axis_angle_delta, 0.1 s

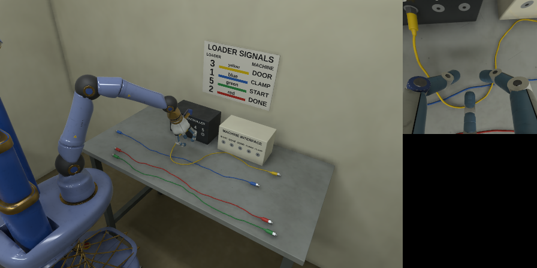R 517 -274 101, 37 -12 -92, -54 -83 -11, 35, tips 0 -26 147, 22 13 146, -22 13 146. Base. Camera -392 -905 874, 71 43 -55, 53 -84 3

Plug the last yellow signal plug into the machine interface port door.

position: -0.9 -3.1 -0.3; rotation: 0.17 0.15 -0.97 8.3; gripper: 3.5; thumb: 0.0 0.0 0.0; index: -0.1 0.0 0.0; middle: 0.0 0.0 0.0
base: 0.0 0.0 0.0
